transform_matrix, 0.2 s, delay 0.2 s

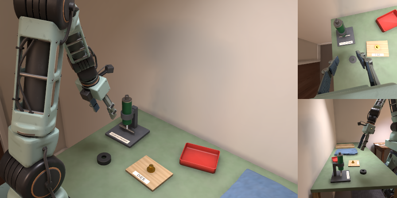R 446 218 1039, 40 11 -91, 16 -99 -5, 68. Base. Camera -191 -488 1668, 68 52 -52, 63 -78 3
matrix: 0.905 0.160 0.395 0.446 0.125 -0.986 0.111 0.218 0.408 -0.051 -0.912 1.039; gripper: 0.068
base: 0.000 0.000 0.000

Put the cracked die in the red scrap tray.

matrix: 0.760 0.097 0.642 0.513 0.050 -0.995 0.092 0.236 0.648 -0.038 -0.761 1.076; gripper: 0.056
